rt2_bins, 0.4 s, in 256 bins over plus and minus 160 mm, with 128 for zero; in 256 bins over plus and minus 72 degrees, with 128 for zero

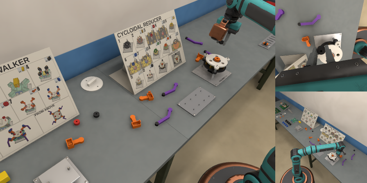R 679 -123 156, 0 0 -100, -90 -44 0, 24. Base. Camera -38 772 741, 63 -36 -69, -43 -90 7

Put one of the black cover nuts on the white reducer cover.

0 88 123 110 128 128 168 254 128 128 128
